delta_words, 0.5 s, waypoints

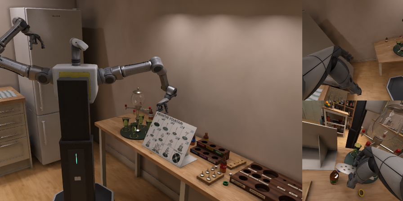R 122 798 2135, 9 95 -30, -96 0 -29, 16, tips 16 29 123, 18 73 124, 7 49 68, -11 47 60. L -935 258 2201, 16 98 -8, -43 0 -90, 99, tips 9 6 133, 26 -109 135, 7 -109 135, -11 -44 72. Base. Camera 1782, 1 30 95, 100 -3 0

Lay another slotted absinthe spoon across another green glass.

R left 134 down 21 away 149 cw 19 close 16t501509498i501491497m500499501 L right 0 tipaway 0 open 1t500501500m500500500r500500500 B500500500
